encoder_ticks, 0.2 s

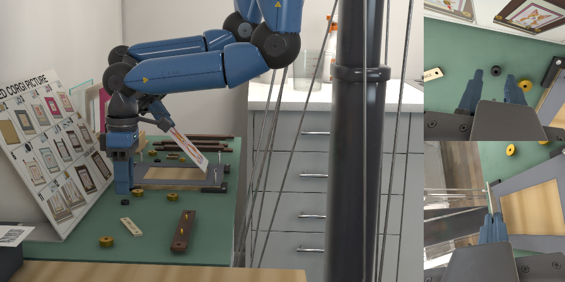R joints -14 7 76 43 -111 -58, 330 -8 136, -59 50 -64, 74 0 -68, 1. L joints -3 -6 88 0 -82 3, 392 200 43, 0 0 -100, 0 -100 0, 34. Torso joints 845. Base. Camera 123 1350 418, 7 -97 -23, -100 -7 0
1887,2126,2916,2532,780,1385,1,2016,1983,3053,2049,1110,2080,34,845,0,0,2048

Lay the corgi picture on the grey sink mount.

1890,2161,2829,2526,795,1366,0,2016,1982,3054,2049,1110,2080,34,845,0,0,2048
